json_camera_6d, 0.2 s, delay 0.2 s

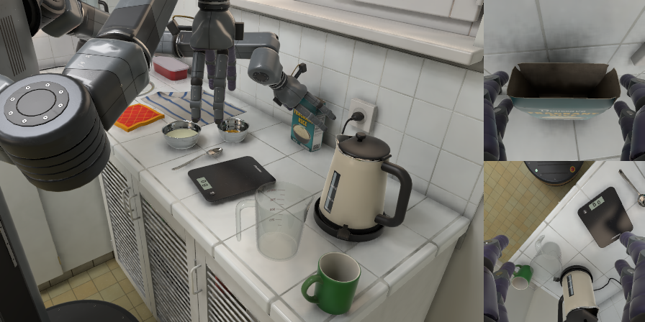R -55 -133 815, -2 85 52, 12 -51 85, 151, tips 22 -87 176, 22 87 176, -22 87 176, -22 -87 176. L 223 -164 1280, 61 39 69, 51 46 -72, 151, tips 22 88 176, 22 -88 176, -22 -88 176, -22 88 176. Camera 646, 2 -85 -52
{"right": {"position": [-0.055, -0.133, 0.815], "rotation": [-0.992, -0.081, 0.094, 0.122, -0.514, 0.849], "gripper": 0.151, "thumb": [0.022, -0.087, 0.176], "index": [0.022, 0.087, 0.176], "middle": [-0.022, 0.087, 0.176], "ring": [-0.022, -0.087, 0.176]}, "left": {"position": [0.223, -0.164, 1.280], "rotation": [0.601, -0.795, -0.081, 0.513, 0.462, -0.724], "gripper": 0.151, "thumb": [0.022, 0.088, 0.176], "index": [0.022, -0.088, 0.176], "middle": [-0.022, -0.088, 0.176], "ring": [-0.022, 0.088, 0.176]}}

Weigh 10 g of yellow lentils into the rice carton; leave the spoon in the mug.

{"right": {"position": [-0.056, -0.133, 0.815], "rotation": [-0.992, -0.081, 0.093, 0.122, -0.514, 0.849], "gripper": 0.151, "thumb": [0.022, -0.087, 0.176], "index": [0.022, 0.087, 0.176], "middle": [-0.022, 0.087, 0.176], "ring": [-0.022, -0.087, 0.176]}, "left": {"position": [0.224, -0.164, 1.280], "rotation": [0.600, -0.796, -0.082, 0.513, 0.461, -0.725], "gripper": 0.132, "thumb": [0.022, 0.075, 0.176], "index": [0.022, -0.075, 0.176], "middle": [-0.022, -0.075, 0.176], "ring": [-0.022, 0.075, 0.176]}}
